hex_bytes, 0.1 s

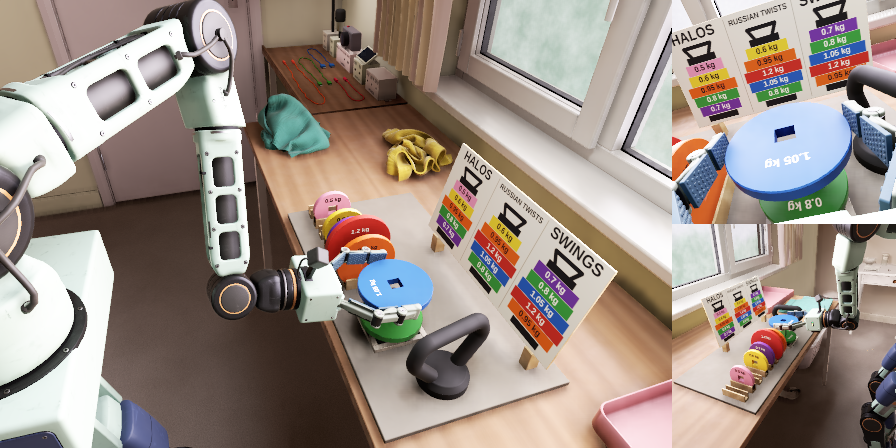R 116 553 585, 93 20 30, 31 0 -95, 126. Base. Camera 1421, 1 59 80, 100 -2 0

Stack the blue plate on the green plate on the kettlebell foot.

7878038148008008002EE800800800
